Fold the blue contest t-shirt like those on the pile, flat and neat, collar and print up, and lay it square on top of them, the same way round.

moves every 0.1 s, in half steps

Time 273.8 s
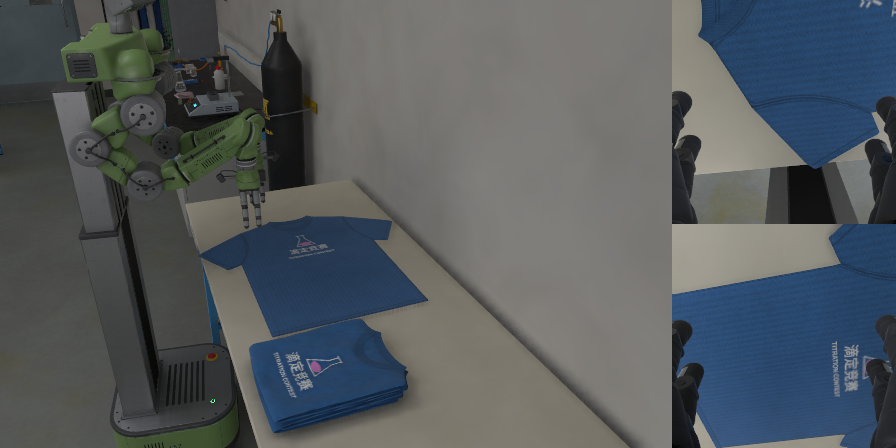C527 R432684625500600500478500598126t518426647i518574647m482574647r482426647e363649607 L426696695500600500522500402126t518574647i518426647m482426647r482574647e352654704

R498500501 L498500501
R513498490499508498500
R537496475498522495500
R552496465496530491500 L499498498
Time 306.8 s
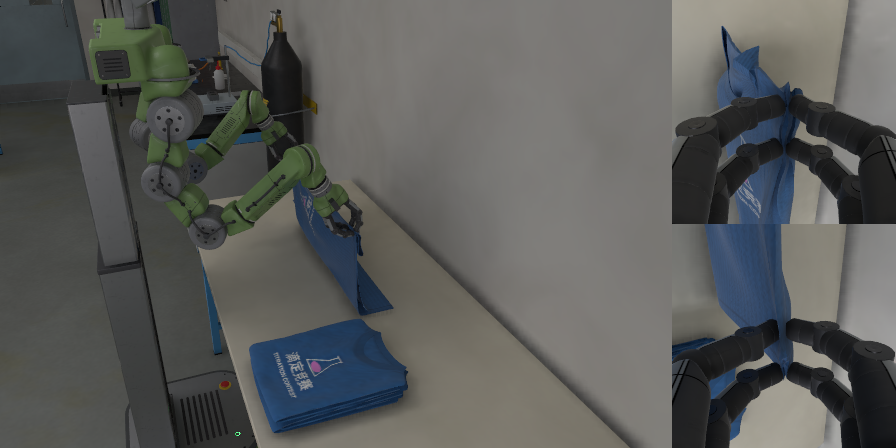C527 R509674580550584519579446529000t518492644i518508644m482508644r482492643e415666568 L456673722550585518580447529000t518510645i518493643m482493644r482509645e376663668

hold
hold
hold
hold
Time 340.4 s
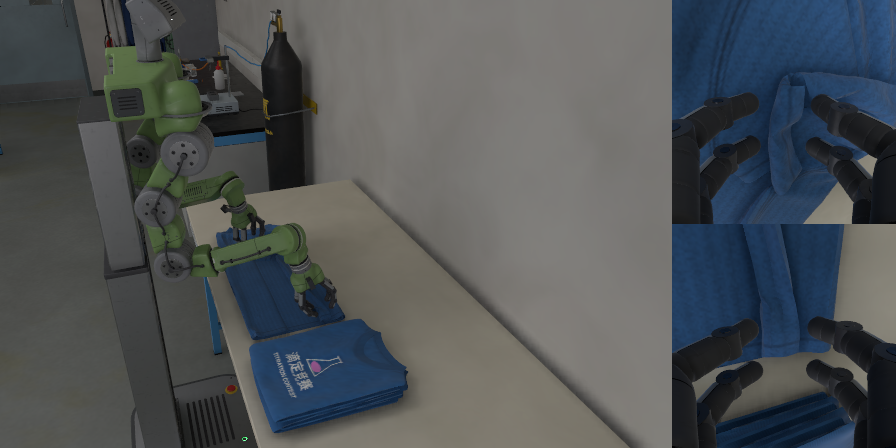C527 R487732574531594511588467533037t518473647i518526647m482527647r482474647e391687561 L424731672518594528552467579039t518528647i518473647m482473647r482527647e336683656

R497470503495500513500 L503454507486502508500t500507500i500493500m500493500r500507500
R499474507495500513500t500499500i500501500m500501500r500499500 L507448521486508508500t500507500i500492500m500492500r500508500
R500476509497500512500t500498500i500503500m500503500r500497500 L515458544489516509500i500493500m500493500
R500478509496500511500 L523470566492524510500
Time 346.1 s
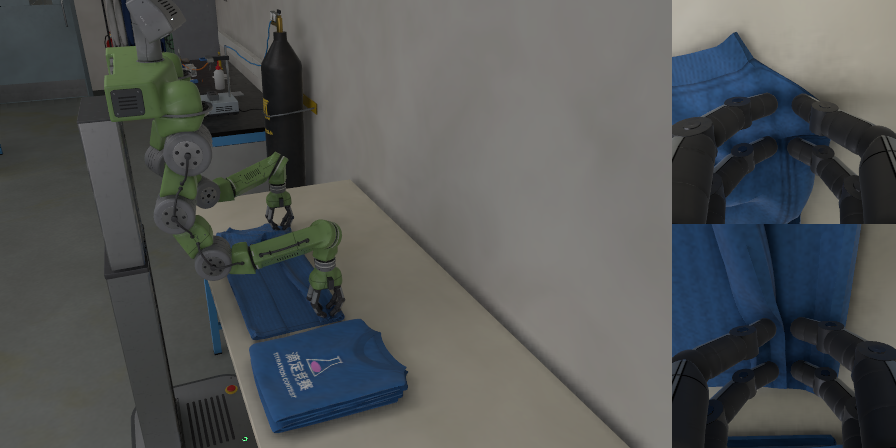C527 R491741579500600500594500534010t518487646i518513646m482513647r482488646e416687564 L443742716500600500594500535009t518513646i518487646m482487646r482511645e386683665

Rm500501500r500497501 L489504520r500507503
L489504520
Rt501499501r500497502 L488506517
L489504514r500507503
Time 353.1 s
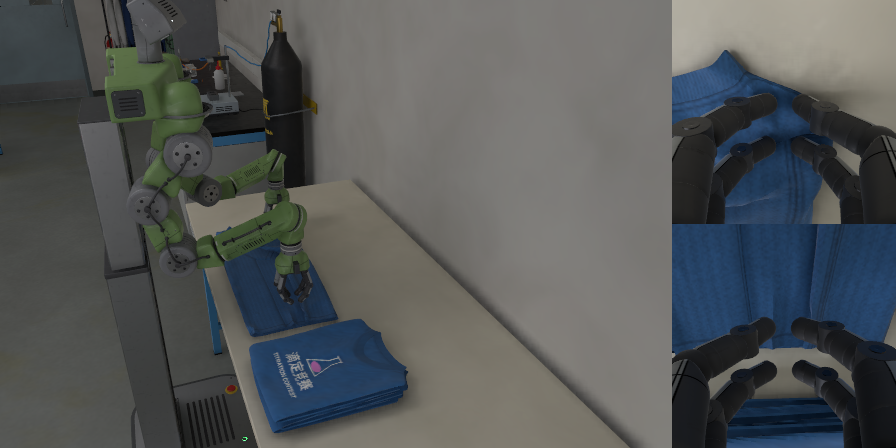C527 R468725574501600500594499534010t519487647i518513646m482514647r482486647e394683560 L441741721500600500594500534010t518513646i518487647m482486647r482513646e387683667

hold
Lr500500499
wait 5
Lr500500501
hold
hold
Lr500499500
R500500500
R514498511
R532496527
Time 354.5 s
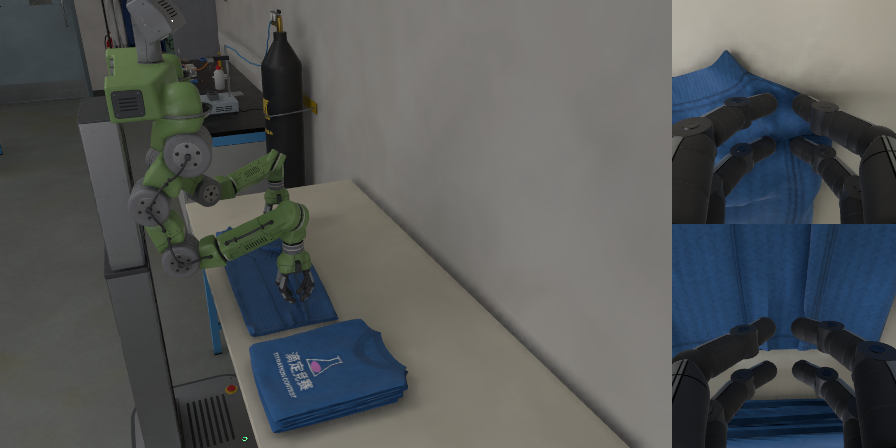C527 R470725576501600500594499534010t519487647i518513646m482514647r482486647e396683560 L441741721500600500594500534010t518513646i518487647m482486647r482513647e387683667

R543496538
R546496539
R545496537
R542496536 L499500498
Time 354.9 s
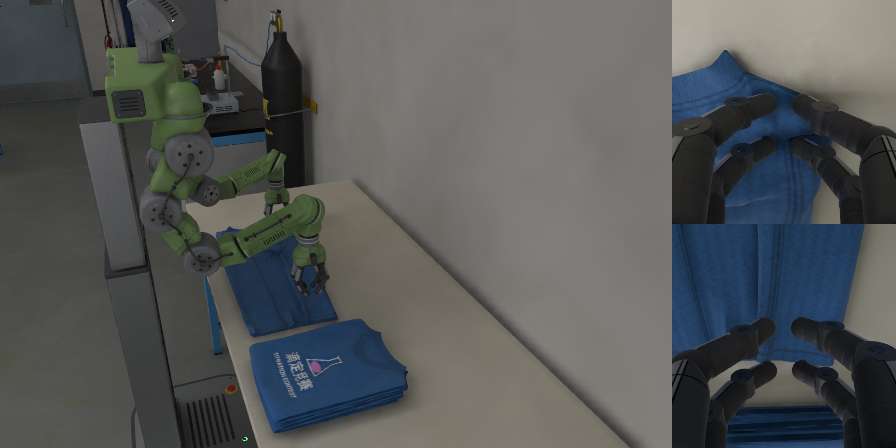C527 R479724583500600499594500534010t519487647i518513646m482514647r482486647e408684562 L441741721500600500594500534010t518513646i518487647m482486647r482513647e387683667

R542496536
R542496536 Lr500501500
R543496538
R542496536503500501500
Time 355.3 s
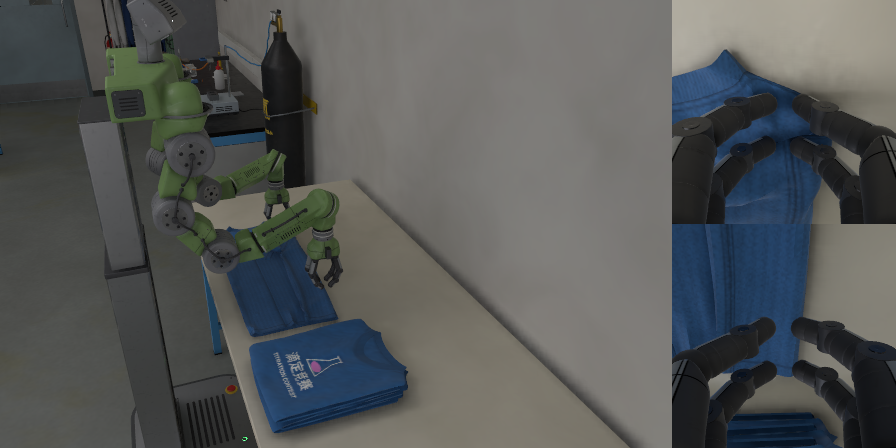C527 R490724592500600499594500534010t519487647i518513646m482514647r482486647e420684566 L441741721500600500594500534010t518513646i518487647m482486647r482513646e387683667

R529496524
hold
hold
L497498499
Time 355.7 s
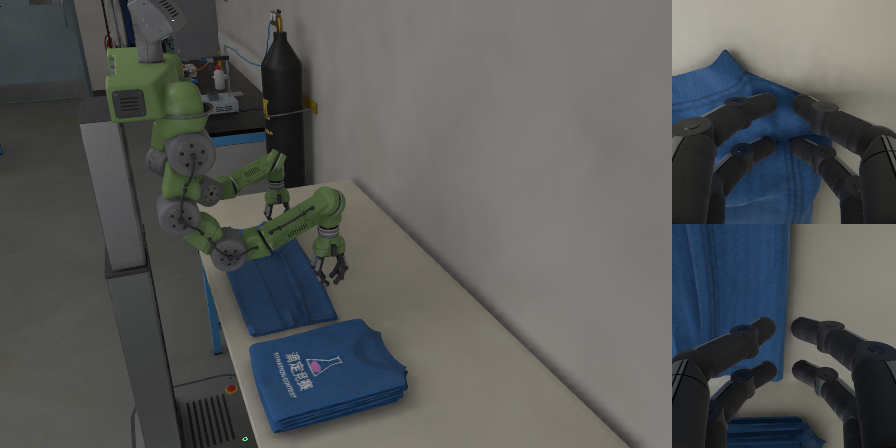C527 R493723595500600500594500535010t519487647i518513646m482514647r482486647e424683568 L441741721500600500594500534010t518513646i518487647m482486647r482513646e387683667

hold
hold
hold
R499500498
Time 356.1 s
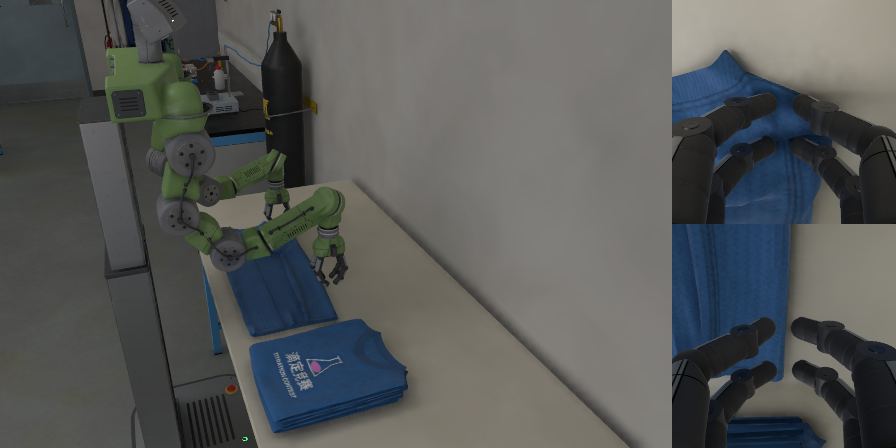C527 R493723594500600500594500534010t519487647i518513646m482514647r482486647e424683568 L441741721500600500594500534010t518513646i518487647m482486647r482513646e387683667

hold
hold
hold
R499490498e500490500 L499492498e500492500
R499476498e500474500 L499476498e500478500
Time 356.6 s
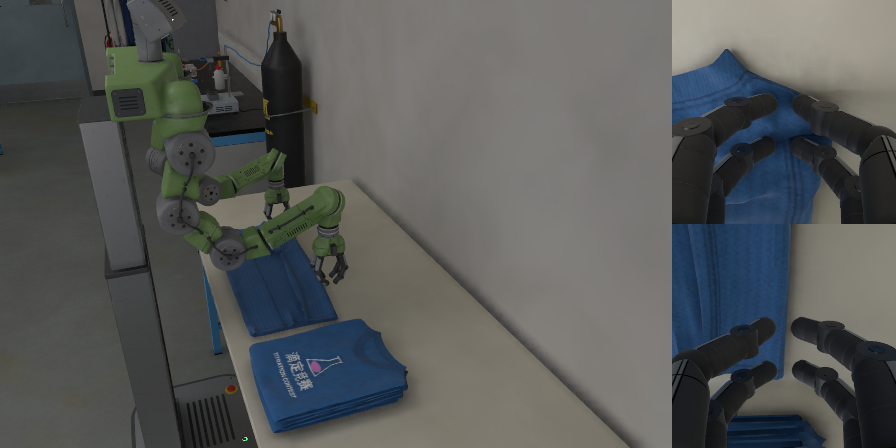C527 R493722594500600501594500534010t519487647i518513646m482514647r482486647e424682568 L442740721500600500594500534010t518513646i518487647m482486647r482513646e387682667

R499462498e500460500 L498460501e501462502
R497452499e501454502 L497452499e501454502
R497444499e503450501 L497446499e501452502
R497446499e503452501 L499448498e501452502
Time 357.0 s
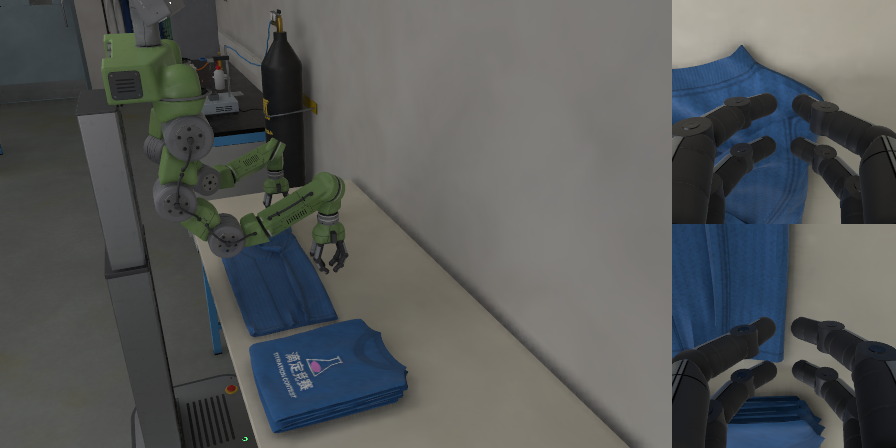C527 R493711594500600500594500534010t519487647i518513646m482514647r482486647e424673568 L441729721500600500594500534010t518513646i518487647m482486647r482513646e387673667

R499456498e500456500 L499456498e501454502
R499470498e500464500 L499470498e500462500
L498486501
hold
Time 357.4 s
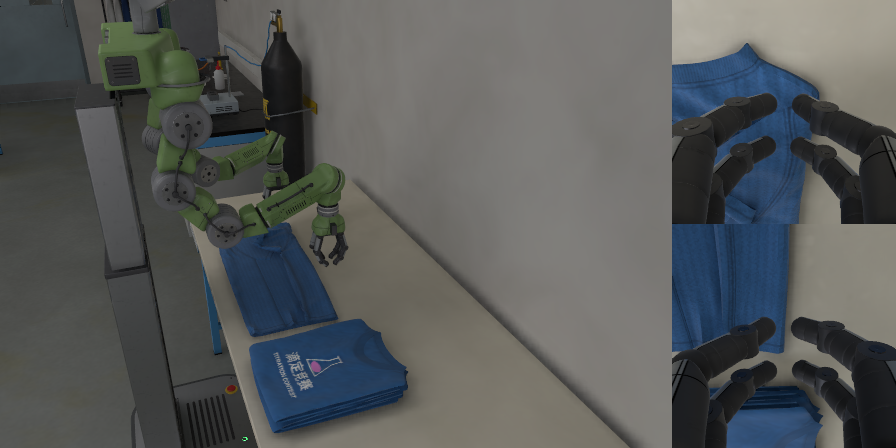C527 R493706594500600500594500534010t519487647i518513646m482514647r482486647e424665568 L441724721500600500594500534010t518513646i518487647m482486647r482513646e387665667

L499498498
hold
hold
L496502471500486500500
L494508443500472500500
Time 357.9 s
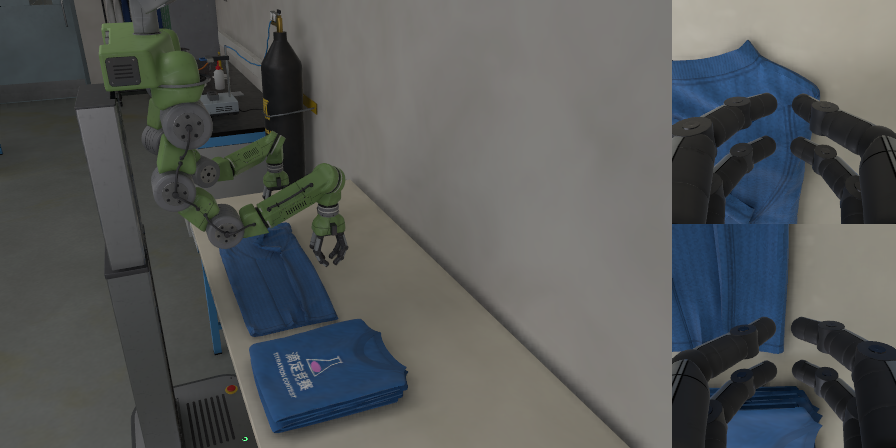C527 R493706594500600500594500534010t519487647i518513646m482514647r482486647e424666568 L441724719500600500592500539010t518513646i518487647m482486647r482513646e386666666

L494510433500466500500
L494510433500466500500
L492512433500466500500
L493512435500466500500
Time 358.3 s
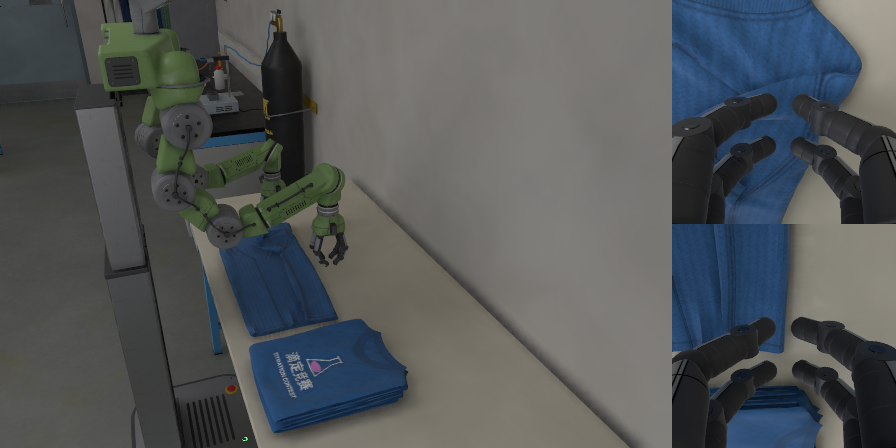C527 R493706594500600500594500534010t519487647i518513646m482514647r482486647e424666568 L440727705500600500579500561010t518513646i518487647m482486647r482513646e378668658

L493512435499466498500
L493512435499466498500
L495510434498466501500
L494510439498468501500
